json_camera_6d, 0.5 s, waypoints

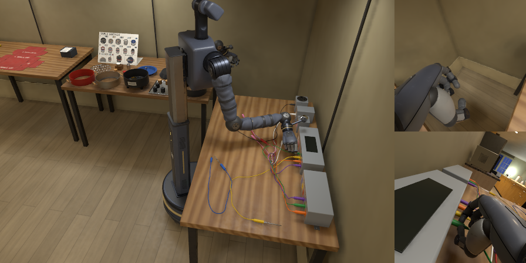R 555 130 1728, 23 95 21, -16 25 -95, 0, tips 15 37 106, 18 56 109, 7 45 63, -10 43 56, -22 42 51. L 285 -488 2318, 25 90 36, -72 42 -55, 12, tips 17 -27 107, 17 -66 108, 6 -44 74, -10 -40 66, -21 -39 60. Base. Camera 2032, -1 -80 -60
{"right": {"position": [0.555, 0.130, 1.728], "rotation": [0.960, -0.185, -0.211, -0.162, 0.249, -0.955], "gripper": 0.000, "thumb": [0.015, 0.037, 0.106], "index": [0.018, 0.056, 0.109], "middle": [0.007, 0.045, 0.063], "ring": [-0.010, 0.043, 0.056], "little": [-0.022, 0.042, 0.051]}, "left": {"position": [0.285, -0.488, 2.318], "rotation": [0.649, 0.126, -0.750, -0.719, 0.421, -0.552], "gripper": 0.012, "thumb": [0.017, -0.027, 0.107], "index": [0.017, -0.066, 0.108], "middle": [0.006, -0.044, 0.074], "ring": [-0.010, -0.040, 0.066], "little": [-0.021, -0.039, 0.060]}, "base": [0.000, 0.000, 0.000]}

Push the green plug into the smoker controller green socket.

{"right": {"position": [0.567, 0.130, 1.728], "rotation": [0.960, -0.191, -0.207, -0.157, 0.249, -0.956], "gripper": 0.000, "thumb": [0.021, 0.061, 0.088], "index": [0.025, 0.032, 0.089], "middle": [0.007, 0.045, 0.063], "ring": [-0.010, 0.044, 0.056], "little": [-0.021, 0.041, 0.052]}, "left": {"position": [0.288, -0.487, 2.318], "rotation": [0.651, 0.128, -0.749, -0.720, 0.419, -0.554], "gripper": 0.012, "thumb": [0.017, -0.027, 0.107], "index": [0.017, -0.067, 0.107], "middle": [0.007, -0.044, 0.074], "ring": [-0.010, -0.040, 0.066], "little": [-0.021, -0.039, 0.060]}, "base": [0.000, 0.000, 0.001]}
